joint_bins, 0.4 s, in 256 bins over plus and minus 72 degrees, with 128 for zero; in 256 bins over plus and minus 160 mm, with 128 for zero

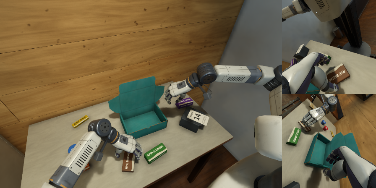R joints 114 48 -99 113 98 -53 -5, 514 -96 211, 22 -7 -97, 37 93 1, 25, tips 15 27 124, 21 67 125, 4 67 125, -13 68 122, -27 69 110. L joints 78 63 -78 111 121 -81 -74, 405 216 75, 0 0 -100, 48 87 0, 82, tips 15 1 124, 21 -96 126, 4 -95 125, -12 -95 122, -28 -95 107. Torso joints 610. Base. Camera 100 296 743, 68 -32 -66, -43 -90 0

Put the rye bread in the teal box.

128 128 128 128 128 128 128 66 128 128 128 128 128 128 128 128 128 128 128 128 128 128 128 119 127 125 126 122 134 123 191 128 124 128 128 133 128 128 132 128 128 132 128 128 131 130 128 128 128 128
